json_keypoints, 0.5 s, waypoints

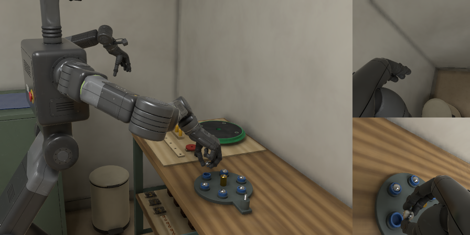R 407 -366 75, 0 -1 -100, 82 -57 0, 13, tips 15 32 124, 24 61 126, 6 60 125, -10 42 57, -22 41 52. L 400 428 224, 0 0 -100, -85 -53 0, 96, tips 15 12 123, 21 -106 124, 4 -106 125, -13 -107 122, -28 -104 102. Base. Camera -252 -1316 668, 46 82 -35, 88 -48 3
{"right": {"points": [407.2, -365.4, 195.0, 393.4, -357.0, 75.0, 420.4, -375.7, 75.1], "thumb": [14.9, 32.4, 124.0], "index": [23.6, 61.0, 125.6], "middle": [5.7, 59.5, 125.1], "ring": [-9.8, 41.9, 57.3], "little": [-21.5, 40.9, 52.2]}, "left": {"points": [399.7, 427.7, 344.4, 350.5, 397.2, 224.3, 448.8, 458.8, 224.4], "thumb": [15.0, 12.0, 123.1], "index": [21.1, -105.7, 124.2], "middle": [4.0, -106.2, 125.3], "ring": [-12.6, -106.9, 121.5], "little": [-28.2, -104.4, 102.2]}, "base": [0.0, 0.0, 0.000]}

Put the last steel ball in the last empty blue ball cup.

{"right": {"points": [406.7, -366.0, 165.3, 398.2, -360.3, 45.3, 414.7, -371.8, 45.3], "thumb": [15.4, 35.9, 123.5], "index": [23.1, 58.0, 125.1], "middle": [5.7, 58.7, 125.0], "ring": [-9.8, 42.1, 57.0], "little": [-20.8, 40.1, 52.9]}, "left": {"points": [399.6, 427.5, 344.5, 350.3, 396.9, 224.5, 448.7, 458.5, 224.5]}, "base": [0.0, 0.2, 0.000]}
